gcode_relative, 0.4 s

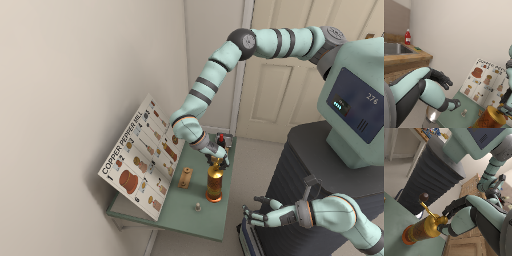R 447 -43 1055, 0 0 -100, -87 49 0, 21, tips 13 23 105, 20 57 106, 5 57 105. L 393 132 1086, 44 -77 -47, -87 -50 0, 32, tips 13 -17 105, 20 -62 105, 6 -61 105. Base. Camera 595 397 1686, -12 -70 -70, -98 20 -3

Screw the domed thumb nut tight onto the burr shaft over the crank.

T1 G91 G1 X0.0 Y-0.6 Z-0.4 A0.0 B0.0 C0.0 S0.0
T1 M100 (thumb) 0.2 2.9 0.1
T1 M100 (index) -0.4 -4.2 0.1
T1 M100 (middle) 0.0 -6.7 0.1
T2 G91 G1 X0.0 Y0.0 Z0.0 A0.0 B0.0 C0.0 S32.1
